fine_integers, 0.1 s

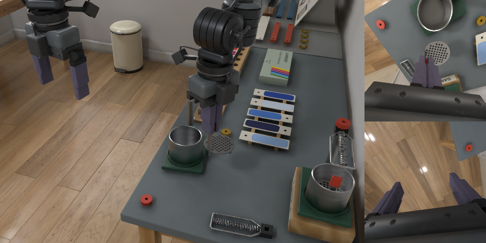R 506 19 245, 0 0 -100, 0 100 0, 94. L 364 285 162, 0 1 -100, -95 32 0, 5. Base. Camera 898 552 603, -68 -43 -59, -54 84 1
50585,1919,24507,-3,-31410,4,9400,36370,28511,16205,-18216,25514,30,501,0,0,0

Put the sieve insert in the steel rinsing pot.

50596,1931,24545,-2,-31417,1,9400,36143,25605,18006,-22385,22080,46,0,5,-2,-1
